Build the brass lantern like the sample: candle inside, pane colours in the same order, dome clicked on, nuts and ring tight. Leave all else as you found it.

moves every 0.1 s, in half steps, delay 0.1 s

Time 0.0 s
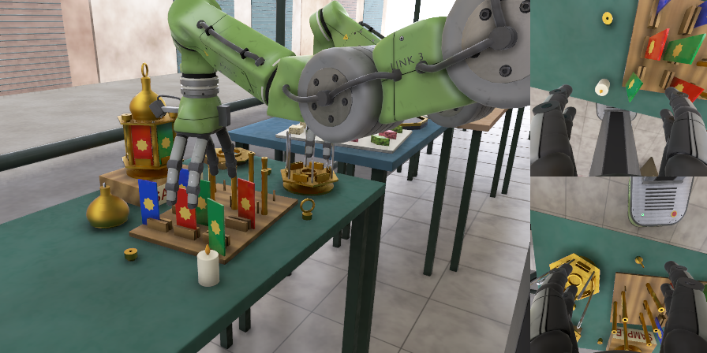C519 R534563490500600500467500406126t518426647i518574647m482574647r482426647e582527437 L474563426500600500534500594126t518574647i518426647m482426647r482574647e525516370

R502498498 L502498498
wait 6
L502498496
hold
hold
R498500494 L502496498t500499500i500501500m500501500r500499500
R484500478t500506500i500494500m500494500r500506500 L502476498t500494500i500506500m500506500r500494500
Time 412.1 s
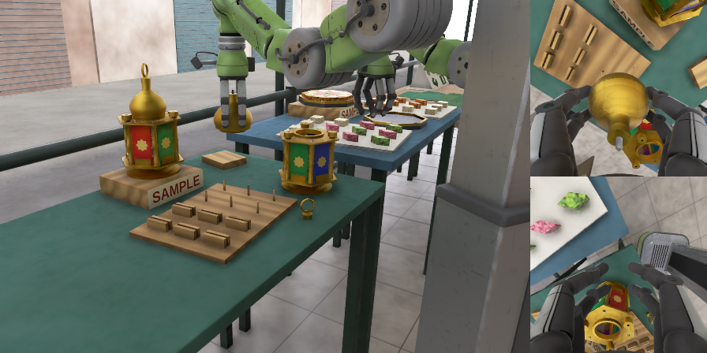C519 R571554543501600500550500413026t519479646i518521647m482521647r482479646e610519482 L484550501499600500490500600072t519544646i518456646m482456646r482544647e523512438

L598500556500502498500
L598500556500504498500
L596502554
L592500552502502500500
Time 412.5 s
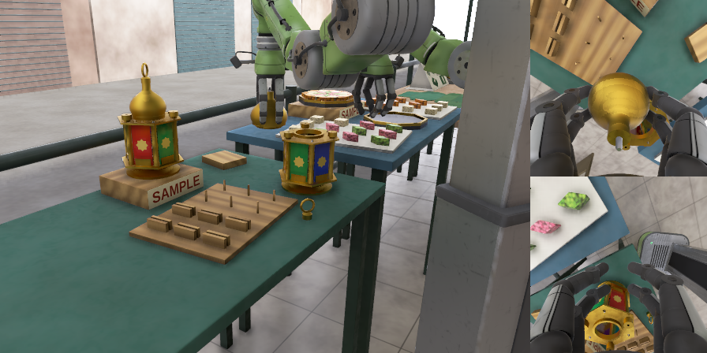C519 R571554543501600500550500413026t519479646i518521647m482521647r482479646e610519482 L504551513499600499493501600072t519544646i518456646m482456646r482544647e526513443

L584500548
L574500542
L558506532
L544514524
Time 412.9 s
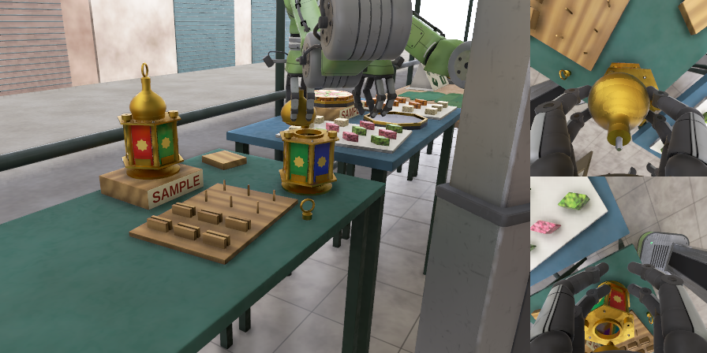C519 R571554543501600500550500413026t519479646i518521647m482521647r482479646e610519482 L522552523499600500494500600072t519544646i518456646m482456646r482544647e530514451

L524520512
L510520504
L502514498
L500508496
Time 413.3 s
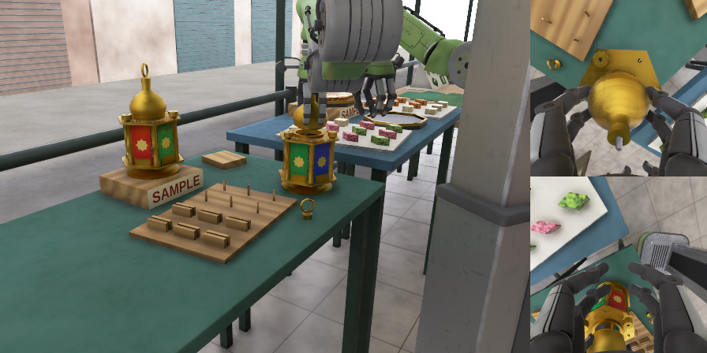C519 R571554543501600500550500413026t519479646i518521647m482521647r482479646e610519482 L528556527499600500493500600072t519544646i518456646m482456646r482544647e531517454

hold
L500500498i501552482m501551482r501448481
Li501552482m501551482r501448481
Li501552482m501551482r501448481
L500498498i501552482m501551482r501448481
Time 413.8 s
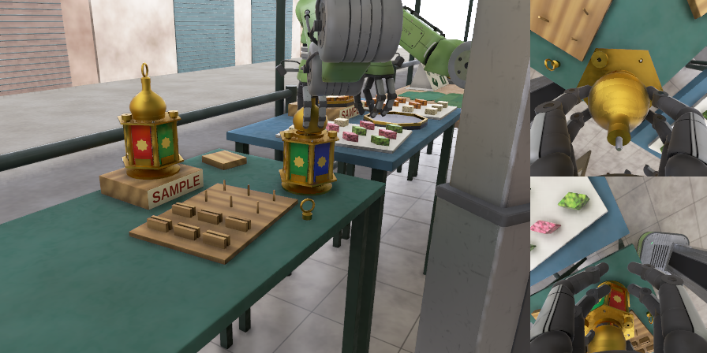C519 R571554543501600500550500413026t519479646i518521647m482521647r482479646e610519482 L528557527499600500494500600072t519544646i518456646m482456646r482544646e531518453

Li501552482m501551482r501448481
Li501552482m501551482r501448481
Li501552482m501551482r501448481
L500498496i501552482m501551482r501448481
L498498496i501552482m501551482r501448481
Li501552482m501551482r501448481
L500498498i502552482m502551482r502448481
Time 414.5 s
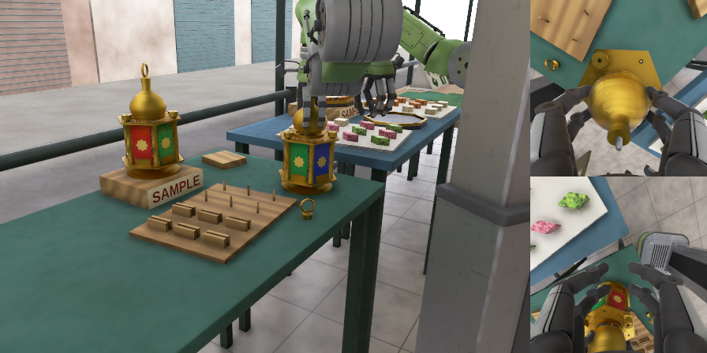C519 R571554543501600500550500413026t519479646i518521647m482521647r482479646e610519482 L528557527499600500494500600072t519544646i518456646m482456646r482544646e531518453

Li502552482m502551482r502448481
Li502552482m502551482r502448481
Li502552482m502551482r502448481
Li502552482m502551482r502448481
Li502552482m502551482r502448481
Li502552482m502551482r502448481
Li502552482m502551482r502448481
Li502552482m502551482r502448481
Li502552482m502551482r502448481
L500498500i502552482m502551482r502448481
L498500502i502552482m502551482r502448481
L498504502i502552482m502551482r502448481
L498506500i502552482m502551482r502448481
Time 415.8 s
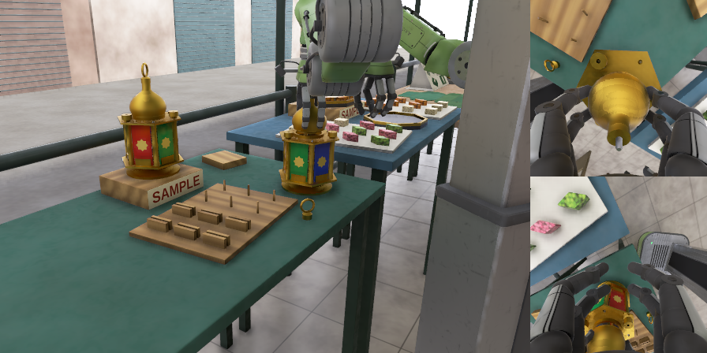C519 R571554543501600500550500413026t519479646i518521647m482521647r482479646e610519482 L528558528499600500494500600072t519544646i518456646m482456646r482544646e531518454

L500508498i502552482m502551482r502448481e500498500
L500508498i502552482m502551482r502448481e500498500
L500506498i502552482m502551482r502448481e500500500
L500502496i502552482m502551482r502448481
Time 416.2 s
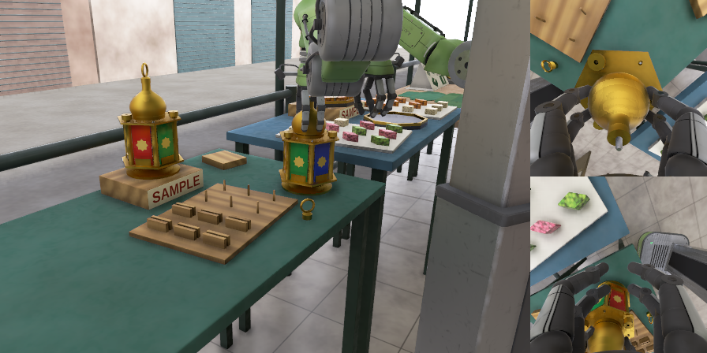C519 R571554543501600500550500413026t519479646i518521647m482521647r482479646e610519482 L527560528499600500494500600072t519544646i518456646m482456646r482544646e531519453

Li502552483m502551482r502448482
Li502552483m502551482r502448482
Li502552483m502551482r502448482
Li502552483m502551482r502448482
L500500498i502552483m502551482r502448482
L500506498i502552483m502551482r502448482
L500514498i502552483m502551482r502448482
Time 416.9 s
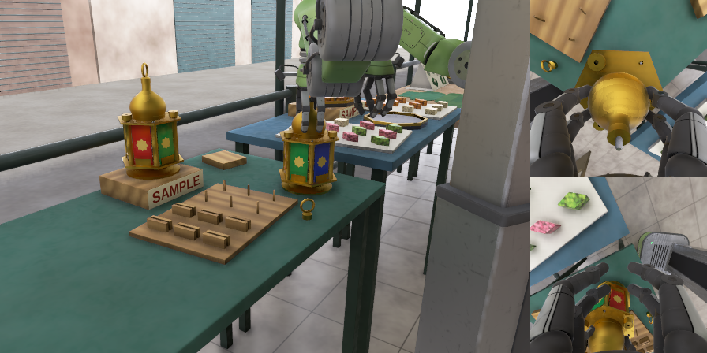C519 R571554543501600500550500413026t519479646i518521647m482521647r482479646e610519482 L527560528499600500494500600072t519544646i518456646m482456646r482544646e531519453

L500520498t499465492i502552483m502551482r502448482
L500526498i502552483m502551483r502448482
L500530498
L500534496
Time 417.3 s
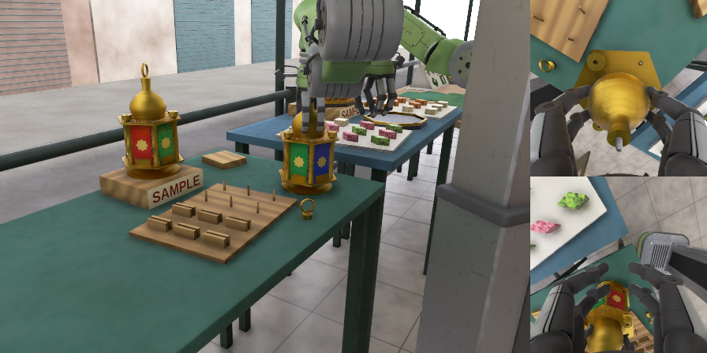C519 R571554542501600501550500413026t519479646i518521647m482521647r482479646e610519482 L528560528499600501493499600072t519544646i518456646m482456646r482544646e531519454

hold
L500534496
hold
hold
L500510500
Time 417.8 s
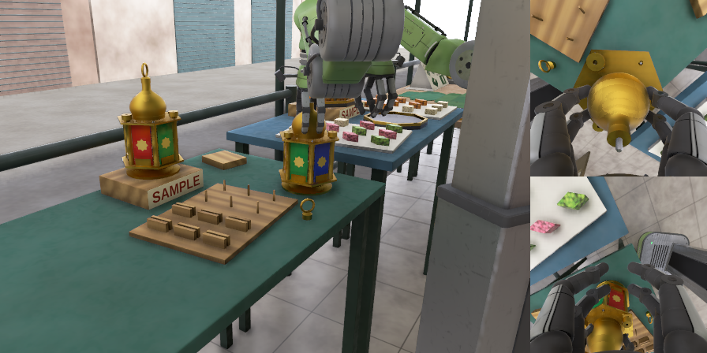C519 R571554542501600501550500413026t519479646i518521647m482521647r482479646e610519482 L528560528499600501493499600072t519544646i518455646m482456646r482544646e531519454

L500518498
L500516498
L500510496
hold
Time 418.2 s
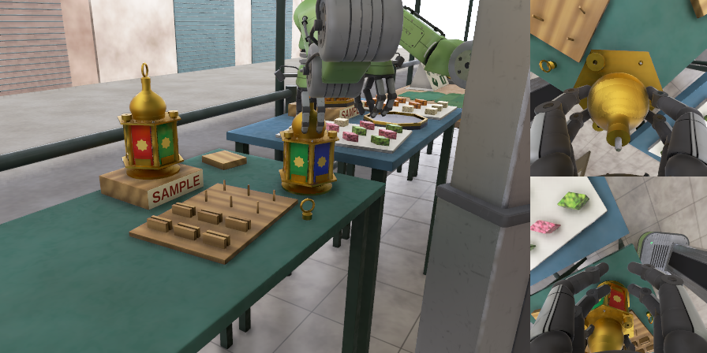C519 R571554542501600500550500413026t519479646i518521647m482521647r482479646e610519482 L528560528499600500493500600072t519544646i518455646m482456646r482543646e531519454

hold
hold
L500502496
L500496496
L500494496
